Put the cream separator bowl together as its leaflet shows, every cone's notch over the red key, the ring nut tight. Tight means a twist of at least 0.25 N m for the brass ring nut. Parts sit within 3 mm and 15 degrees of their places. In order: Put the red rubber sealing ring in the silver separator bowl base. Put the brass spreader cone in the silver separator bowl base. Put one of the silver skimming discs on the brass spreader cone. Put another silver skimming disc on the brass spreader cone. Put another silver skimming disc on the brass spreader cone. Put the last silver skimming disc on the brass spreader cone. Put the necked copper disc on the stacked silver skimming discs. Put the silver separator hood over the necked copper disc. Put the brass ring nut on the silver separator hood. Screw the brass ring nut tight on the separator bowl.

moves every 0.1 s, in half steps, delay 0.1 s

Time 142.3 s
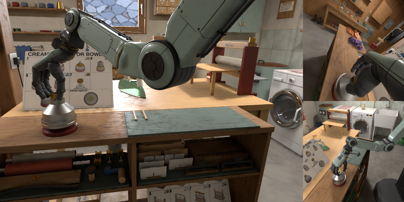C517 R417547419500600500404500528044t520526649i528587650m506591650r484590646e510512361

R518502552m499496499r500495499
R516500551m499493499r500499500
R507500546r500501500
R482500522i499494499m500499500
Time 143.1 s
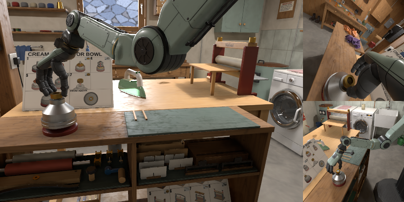C517 R413547426501600500404501528050t514517649i527586650m505587650r484587645e505506367

R504498438t506510499
R520502463t502504499
R530502497t500501500
R529502526t499499500
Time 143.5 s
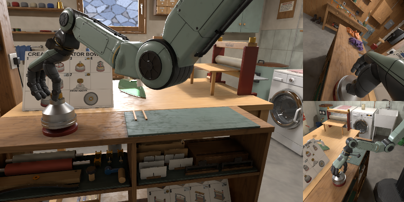C517 R415547415500600500404500528041t520527648i527587650m505587650r484590646e510513359

R520502544
R517502550r500494499
R520500553r500495500
R516500551m500493499r500499500
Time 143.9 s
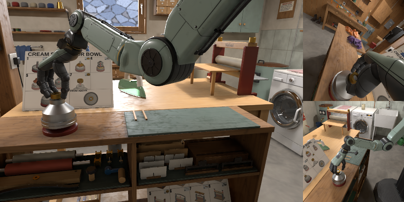C517 R418547425500600500404500528045t520526648i528590650m505590650r484587645e510510364

R507500546i499496500
R481500524i499493500m500499500r500501500
R457498493m500501500
R456500460i500499500
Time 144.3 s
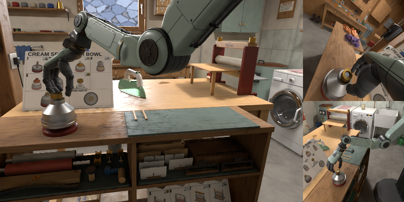C517 R415547430500600499404501528041t519525648i527585650m505586650r484587645e506505368

R474500438i500501500
R491500429t506507500
R503500437t506510500
R519502465t501503500
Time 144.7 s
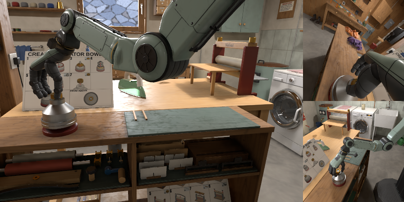C517 R412547418500600500404500528042t519525649i527586650m505587650r484587645e506509362

R530502497
R529500526t499499500
R520502544
R517500550r500494499
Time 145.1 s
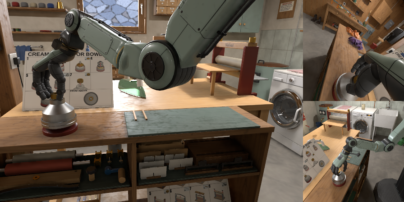C517 R416547418500600500404500528042t520526649i527586650m506589650r484592646e510513360

R520500553r500496499
R516502551m499493499r500499500
R509500547i500496499m500495499r500501500
R482500522i500494499m500499500
